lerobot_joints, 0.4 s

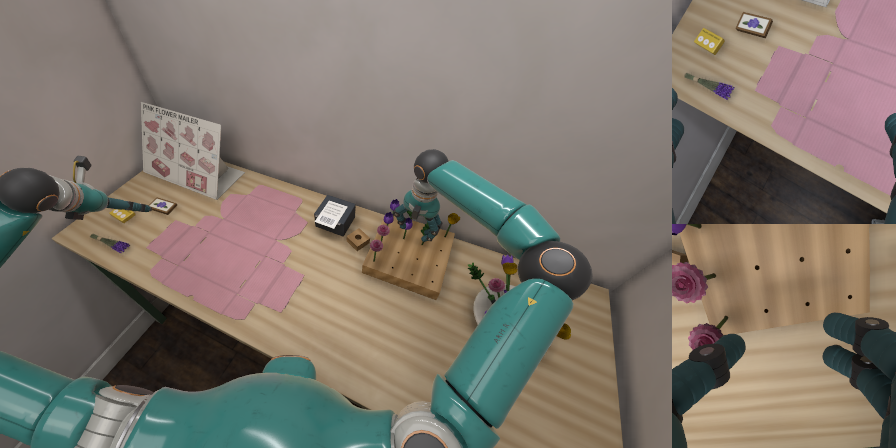R joints 125 69 -101 84 111 -83 153, 555 -273 237, 7 -3 -100, -43 -90 0, 49, tips 0 -34 145, 12 33 147, -12 33 147. L joints 30 104 22 111 -95 92 -61, 457 465 386, 60 23 -77, 8 -97 -23, 126, tips 0 75 145, 12 -74 147, -12 -74 147. Torso joints 453. Base. Camera 6 -117 898, 64 7 -76, 9 -100 -2
{"right_j1.pos": 124.6, "right_j2.pos": 68.7, "right_j3.pos": -101.3, "right_j4.pos": 84.1, "right_j5.pos": 111.0, "right_j6.pos": -83.4, "right_j7.pos": 152.6, "right_grip.pos": 39, "right_thumb_x.pos": 0.0, "right_thumb_y.pos": -33.7, "right_thumb_z.pos": 145.3, "right_index_x.pos": 11.5, "right_index_y.pos": 32.7, "right_index_z.pos": 146.9, "right_middle_x.pos": -11.5, "right_middle_y.pos": 33.1, "right_middle_z.pos": 146.7, "left_j1.pos": 30.3, "left_j2.pos": 104.1, "left_j3.pos": 21.9, "left_j4.pos": 110.7, "left_j5.pos": -95.3, "left_j6.pos": 92.4, "left_j7.pos": -61.5, "left_grip.pos": 100, "left_thumb_x.pos": 0.0, "left_thumb_y.pos": 75.1, "left_thumb_z.pos": 145.5, "left_index_x.pos": 11.5, "left_index_y.pos": -74.1, "left_index_z.pos": 146.5, "left_middle_x.pos": -11.5, "left_middle_y.pos": -74.1, "left_middle_z.pos": 146.5, "t1.pos": 452.9, "forward.pos": 0.0, "left.pos": 0.0, "turn_left.pos": 0.0}

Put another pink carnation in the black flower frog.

{"right_j1.pos": 119.7, "right_j2.pos": 46.7, "right_j3.pos": -99.6, "right_j4.pos": 53.4, "right_j5.pos": 116.0, "right_j6.pos": -88.0, "right_j7.pos": 138.0, "right_grip.pos": 40, "right_thumb_x.pos": 0.0, "right_thumb_y.pos": -34.0, "right_thumb_z.pos": 145.3, "right_index_x.pos": 11.5, "right_index_y.pos": 32.8, "right_index_z.pos": 146.8, "right_middle_x.pos": -11.5, "right_middle_y.pos": 33.3, "right_middle_z.pos": 146.7, "left_j1.pos": 30.1, "left_j2.pos": 104.1, "left_j3.pos": 21.7, "left_j4.pos": 110.8, "left_j5.pos": -95.3, "left_j6.pos": 92.2, "left_j7.pos": -61.4, "left_grip.pos": 100, "left_thumb_x.pos": 0.0, "left_thumb_y.pos": 75.2, "left_thumb_z.pos": 145.4, "left_index_x.pos": 11.5, "left_index_y.pos": -74.1, "left_index_z.pos": 146.5, "left_middle_x.pos": -11.5, "left_middle_y.pos": -74.1, "left_middle_z.pos": 146.5, "t1.pos": 453.7, "forward.pos": 0.1, "left.pos": 0.1, "turn_left.pos": 0.0}
